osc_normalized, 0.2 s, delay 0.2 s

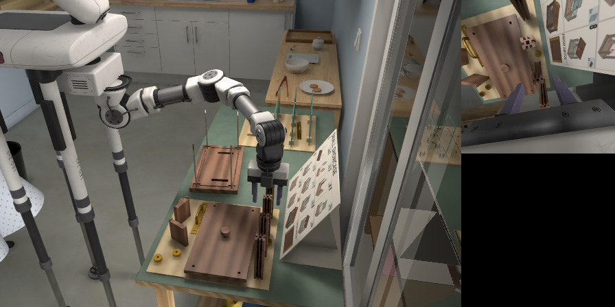R 799 -257 228, -1 1 -100, 100 -2 -1, 58. Base. Camera 862 -1142 965, -16 82 -55, 98 18 -1

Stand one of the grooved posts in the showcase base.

[-0.012, -0.037, -0.159, -0.014, -0.003, 0.015, -0.05, 0.000, 0.000, 0.000]
